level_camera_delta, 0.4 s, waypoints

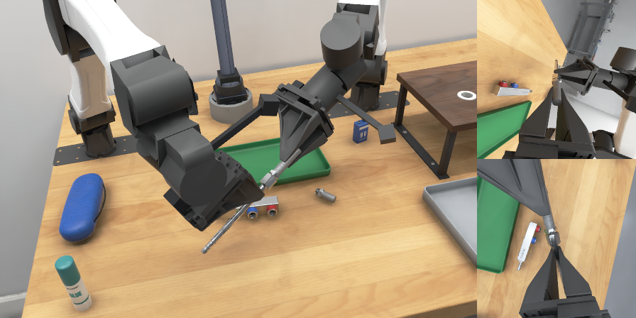R -7 447 501, 42 89 20, 57 -8 -82, 8. L 45 419 542, -73 44 -53, -37 -90 -23, 12. Camera 565, -4 61 79, 100 7 0

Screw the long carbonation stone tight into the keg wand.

R500500500500500500496 L500500500489506492498
